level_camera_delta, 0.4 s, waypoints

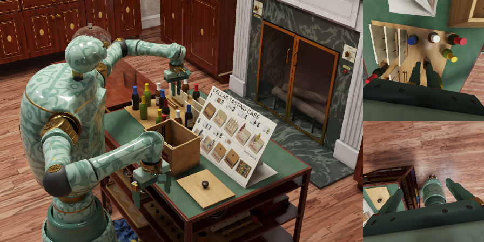R -94 1032 1241, 0 100 1, -78 0 -62, 110. L -26 1095 2090, -1 100 -1, -90 -1 -44, 16. Base. Camera 2072, 0 51 86, 100 0 0

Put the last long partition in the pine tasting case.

R500500500 L506502651500492500500
